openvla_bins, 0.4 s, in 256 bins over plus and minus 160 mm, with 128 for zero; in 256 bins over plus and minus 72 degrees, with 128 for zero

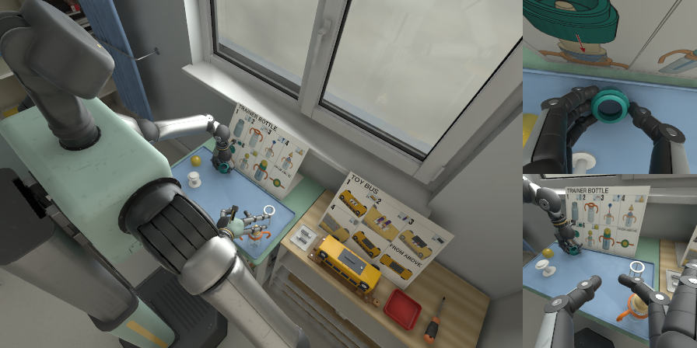R -78 139 1037, 24 -37 90, 95 28 -14, 24, tips 0 -21 145, 23 102 129, 0 20 146, -23 102 129. L -188 -34 1416, -7 61 79, 79 52 -33, 49, tips 0 34 145, 23 -24 147, 0 -33 146, -23 -23 146. Base. Camera 1139, 7 -61 -79

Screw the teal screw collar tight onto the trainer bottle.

128 128 128 128 128 128 49 128 128 128 128 128 128 128 128 128 128 128 128 128 128 128 128 128 128 68 128 126 127 128 130 127 128 131 127 128 132 127 128 128 128
